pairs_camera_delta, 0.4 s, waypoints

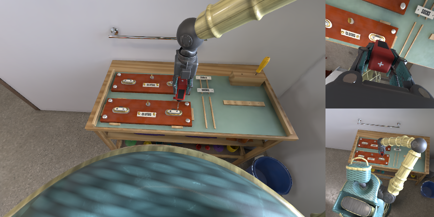R 82 -92 619, -1 57 82, 100 6 -3, 42. Base. Camera 699, 0 -57 -82

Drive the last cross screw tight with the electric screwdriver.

position x=+0 y=+4 z=+7 grip=-10 | base forward=+0 left=+0 turn_left=+0.0
